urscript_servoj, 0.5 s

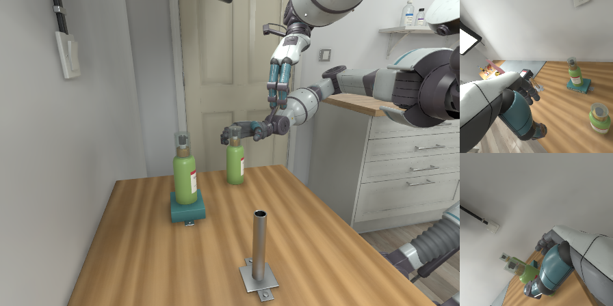R joints 126 95 -114 126 -101 -16 -93, 637 -322 125, 34 94 -5, 94 -35 -4, 84, tips 21 6 153, 29 111 155, 6 110 155. L joints 160 4 -96 104 106 -114 153, 567 -139 280, 1 1 -100, -50 -87 -2, 60, tips 22 -18 153, 34 -98 155, 9 -98 154. Torso joints 285. Camera 818 545 390, -15 -93 -34, -99 16 -1
servoj([2.1978, 1.6584, -1.9973, 2.2021, -1.7692, -0.2713, -1.6281]) # right
rq_move(74) # right
set_thumb([0.021, 0.006, 0.153]) # right
set_index([0.029, 0.111, 0.155]) # right
set_middle([0.006, 0.110, 0.155]) # right
servoj([2.7948, 0.0652, -1.6727, 1.8066, 1.8539, -1.9928, 2.6720]) # left
rq_move(126) # left
set_thumb([0.022, -0.018, 0.153]) # left
set_index([0.034, -0.098, 0.155]) # left
set_middle([0.009, -0.098, 0.154]) # left
set_torso([0.285])

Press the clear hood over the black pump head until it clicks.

servoj([2.2537, 1.6782, -2.0346, 2.1995, -1.8637, -0.2573, -1.5303]) # right
rq_move(73) # right
set_thumb([0.021, 0.005, 0.154]) # right
set_index([0.030, 0.111, 0.155]) # right
servoj([2.7965, 0.0648, -1.6720, 1.8055, 1.8545, -1.9945, 2.6712]) # left
set_index([0.034, -0.097, 0.155]) # left
set_middle([0.009, -0.097, 0.154]) # left
set_torso([0.284])
